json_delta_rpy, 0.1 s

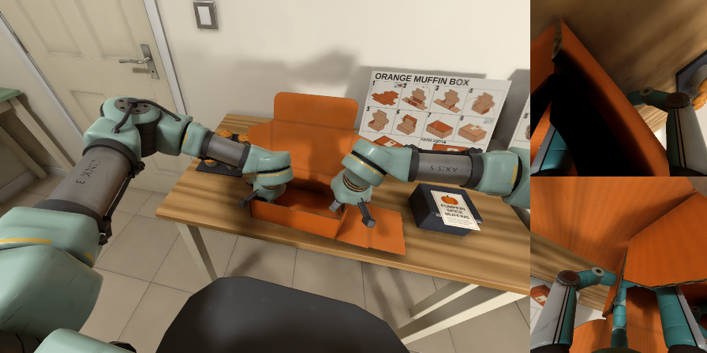R 542 -98 49, 41 -2 -91, 6 100 0, 1, tips 0 -11 133, 6 4 132, -6 5 132. L 553 128 8, 46 17 -87, 5 98 22, 7, tips 0 21 135, 3 0 123, -8 -6 129. Base. Head 14 44. Camera 103 20 524, 70 18 -70, 24 -97 0

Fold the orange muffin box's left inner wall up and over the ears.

{"right": {"grip": 0.00}, "left": {"grip": 0.00}}
